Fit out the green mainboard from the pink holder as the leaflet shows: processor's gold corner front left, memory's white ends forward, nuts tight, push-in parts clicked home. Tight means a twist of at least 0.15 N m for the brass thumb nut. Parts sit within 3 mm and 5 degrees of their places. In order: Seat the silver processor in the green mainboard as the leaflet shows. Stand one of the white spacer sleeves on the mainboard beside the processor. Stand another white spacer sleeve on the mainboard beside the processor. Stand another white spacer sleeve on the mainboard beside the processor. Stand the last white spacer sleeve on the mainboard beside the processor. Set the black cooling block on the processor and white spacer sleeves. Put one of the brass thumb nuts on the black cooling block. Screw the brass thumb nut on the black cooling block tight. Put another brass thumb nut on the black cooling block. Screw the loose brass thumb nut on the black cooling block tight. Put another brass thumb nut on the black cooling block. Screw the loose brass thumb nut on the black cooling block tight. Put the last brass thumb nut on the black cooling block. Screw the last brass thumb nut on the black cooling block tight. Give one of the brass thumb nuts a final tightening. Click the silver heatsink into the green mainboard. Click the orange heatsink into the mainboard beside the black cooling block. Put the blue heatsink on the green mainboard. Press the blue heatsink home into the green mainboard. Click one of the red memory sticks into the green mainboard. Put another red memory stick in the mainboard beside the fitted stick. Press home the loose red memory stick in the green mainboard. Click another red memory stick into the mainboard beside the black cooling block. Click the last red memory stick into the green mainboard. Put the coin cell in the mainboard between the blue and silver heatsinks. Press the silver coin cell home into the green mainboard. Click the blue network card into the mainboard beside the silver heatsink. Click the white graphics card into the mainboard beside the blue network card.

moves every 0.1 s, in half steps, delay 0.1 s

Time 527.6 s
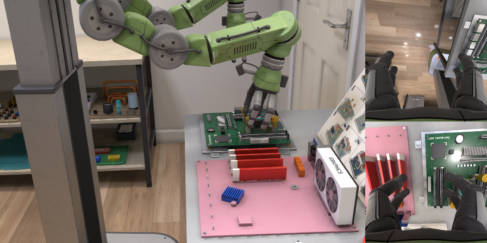C524 R549624521473596499502502600077t518454647i518546646m482546647r482454647e491565507 L544607632500600500506500400126t518574647i518426647m482426647r482574647e476571608

R558488403
R556490410497500500500
R553498416496500498500
R541514432
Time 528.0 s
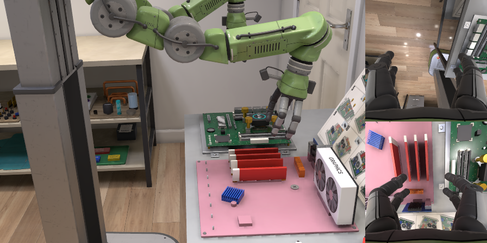C524 R559622504472596498502502600077t518454647i518546646m482546647r482454647e499561502 L544607632500600500506500400126t518574647i518426647m482426647r482574647e476571608

R526526454
R512530478
R505526493
R499514501
